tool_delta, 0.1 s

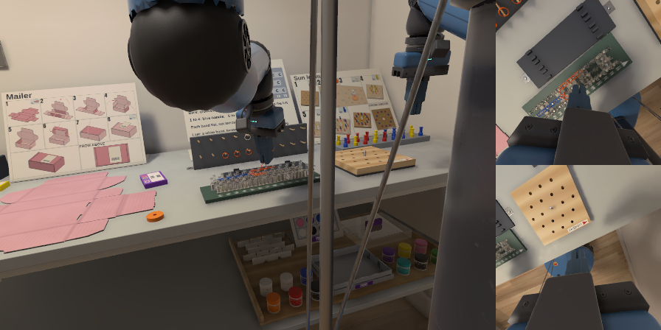R 374 87 649, 0 99 14, 100 0 -2, 2. L 30 172 638, 10 94 32, 84 9 -54, 1. Base. Camera 250, -2 28 96, 100 8 0

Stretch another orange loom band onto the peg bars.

R500500500500500500504 L499497500508502483504 B500500500
